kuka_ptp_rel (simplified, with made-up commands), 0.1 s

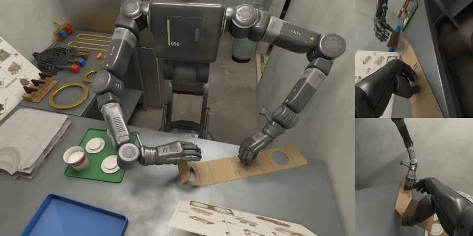R joints 62 12 -71 48 137 -74 -96, 477 62 100, -20 57 -80, -27 75 60, 90, tips 15 -10 123, 21 96 125, 4 95 125, -13 96 122, -28 97 106. L joints 57 77 -90 107 -77 19 111, 409 312 20, 35 4 -93, -33 94 -8, 17, tips 15 -30 125, 21 -62 125, 4 -62 125, -12 -63 122, -28 -65 109. Torso joints 341. Base. Camera 851 85 763, -64 -10 -76, -15 99 0

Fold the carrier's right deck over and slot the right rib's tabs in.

R: PTP_REL {A1 -0.14, A2 -0.47, A3 0.87, A4 1.99, A5 0.17, A6 1.41, A7 1.66}
R: GRIP(80.3)
R: SET_thumb({thumb_x 0.2, thumb_y 1.6, thumb_z 0.1})
L: PTP_REL {A1 0.04, A2 -0.01, A3 -0.03, A4 0.02, A5 -0.12, A6 0.00, A7 0.13}
L: GRIP(14.0)
